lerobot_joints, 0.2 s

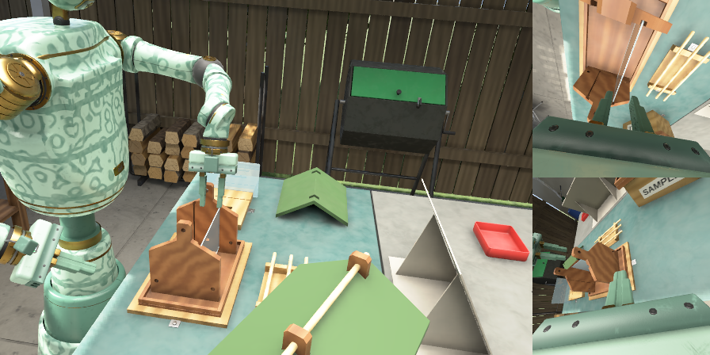R joints 41 112 -101 128 56 28 -150, 266 -406 1054, 74 40 -53, 7 -84 -54, 0. L joints 87 -2 -96 75 111 -77 12, 442 -136 1083, 3 -32 -95, 100 7 0, 30. Torso joints 466. Base. Camera 672 -1056 1608, -10 90 -43, 99 14 6
{"right_j1.pos": 41.3, "right_j2.pos": 112.3, "right_j3.pos": -101.5, "right_j4.pos": 128.0, "right_j5.pos": 56.1, "right_j6.pos": 28.3, "right_j7.pos": -150.0, "right_grip.pos": 0, "left_j1.pos": 87.1, "left_j2.pos": -1.9, "left_j3.pos": -95.6, "left_j4.pos": 74.9, "left_j5.pos": 110.6, "left_j6.pos": -76.7, "left_j7.pos": 12.4, "left_grip.pos": 28, "t1.pos": 466.0, "forward.pos": 0.0, "left.pos": 0.0, "turn_left.pos": 0.0}

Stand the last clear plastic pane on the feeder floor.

{"right_j1.pos": 41.2, "right_j2.pos": 112.7, "right_j3.pos": -101.2, "right_j4.pos": 128.3, "right_j5.pos": 56.0, "right_j6.pos": 28.2, "right_j7.pos": -149.7, "right_grip.pos": 0, "left_j1.pos": 91.2, "left_j2.pos": 7.0, "left_j3.pos": -95.4, "left_j4.pos": 85.1, "left_j5.pos": 112.3, "left_j6.pos": -77.8, "left_j7.pos": 19.1, "left_grip.pos": 28, "t1.pos": 464.6, "forward.pos": 0.0, "left.pos": -0.2, "turn_left.pos": 0.0}
